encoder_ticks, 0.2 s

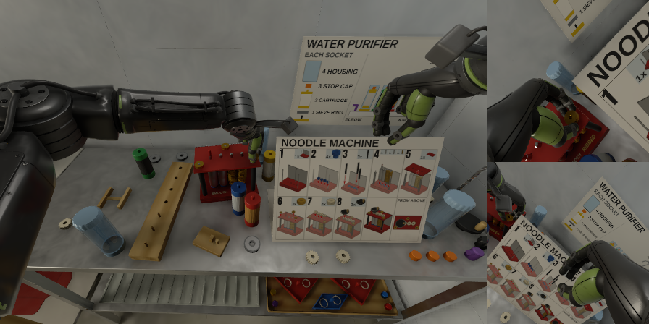R joints 128 68 -95 119 92 -82 43, 424 -258 1177, 0 0 -100, 98 17 0, 12, tips 15 33 124, 24 60 126, 7 61 125, -10 40 66, -22 39 59. L joints 102 16 -104 89 67 -62 70, 560 -22 1000, 0 -1 -100, -97 23 0, 16, tips 15 -30 124, 24 -62 125, 6 -61 125, -11 -43 56, -22 -42 51. Torso joints 428. Base. Head 1 43. Camera 106 0 1402, 73 2 -69, 2 -100 0
3502,2817,971,3403,3096,1116,2538,12,15,33,124,24,60,126,7,61,125,-10,40,66,-22,39,59,3209,2225,861,3057,2812,1346,2840,16,15,-30,124,24,-62,125,6,-61,125,-11,-43,56,-22,-42,51,428,0,0,2048,2061,2540

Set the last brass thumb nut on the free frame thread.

3502,2817,971,3404,3096,1116,2538,13,15,33,124,24,60,126,7,60,126,-10,40,66,-21,39,60,3207,2226,860,3061,2808,1346,2844,2,17,-50,117,22,-51,121,6,-53,121,-11,-43,56,-21,-41,52,428,0,0,2048,2061,2540
